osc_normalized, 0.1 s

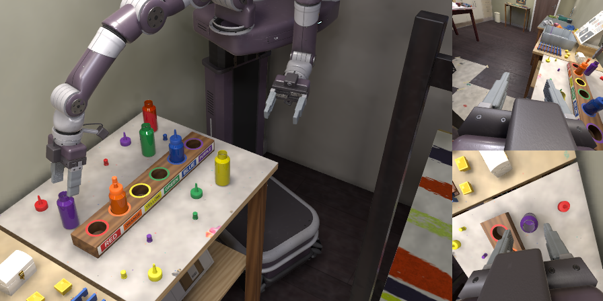R 164 -791 136, 4 -26 -97, -99 -14 0, 60. L 346 -249 215, 51 -82 -26, -85 -53 0, 68. Base. Camera 1171 -1065 997, -62 48 -62, 61 79 0

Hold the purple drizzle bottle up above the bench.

[0.002, -0.017, -0.002, -0.004, -0.001, 0.004, -0.28, 0.000, 0.000, 0.000, 0.000, 0.000, 0.000, -0.44, 0.000, 0.000, 0.000]
